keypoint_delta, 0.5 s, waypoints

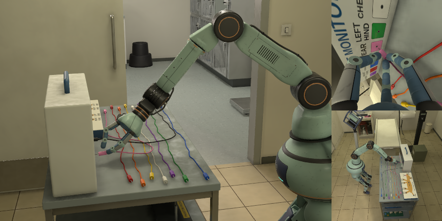R -203 572 1367, -65 64 -41, 73 67 -11, 11, tips 0 -23 147, 9 2 149, -7 2 148. Base. Camera 621, 0 30 95, 100 1 0

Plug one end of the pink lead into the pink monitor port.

R495503497501500502484486502t500499500i489498494m512498494 B500500500
